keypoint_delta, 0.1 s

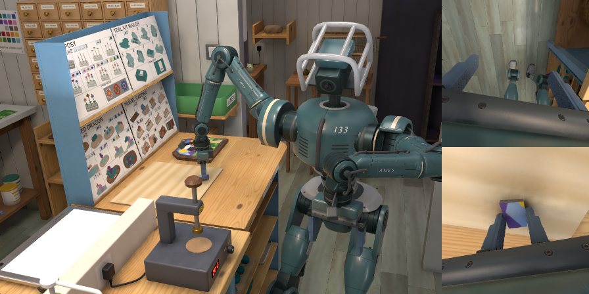R -117 856 1729, 0 100 0, -7 0 100, 32. L 248 676 949, 0 100 0, -82 0 57, 110. Base. Camera 886, -2 39 92, 100 5 0

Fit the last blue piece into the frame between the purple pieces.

R500492501499500504499500495 B500500500
